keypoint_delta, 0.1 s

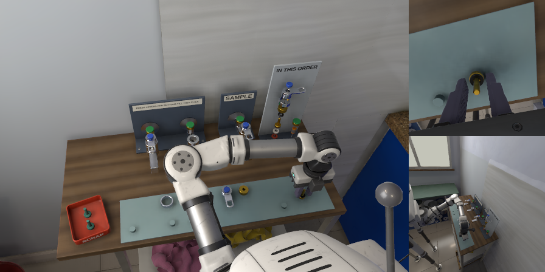R 326 893 538, 1 100 0, 98 -1 18, 26. Base. Camera 924, 2 76 64, 100 -3 0

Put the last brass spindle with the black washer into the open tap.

R500500500526499504475499494
